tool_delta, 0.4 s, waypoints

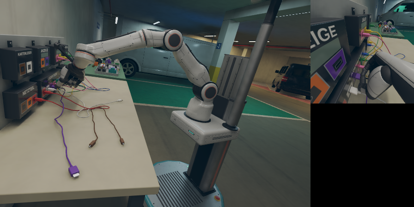R -485 294 864, -52 84 -16, -22 5 97, 0, tips 24 60 153, 27 74 155, 9 63 92, -14 60 82, -31 58 74. Base. Camera 1210, 6 31 95, 98 -18 0

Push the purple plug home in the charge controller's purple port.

R492503496507499505506t500487502i498513502m500499512r500498511l501498510 B500500500
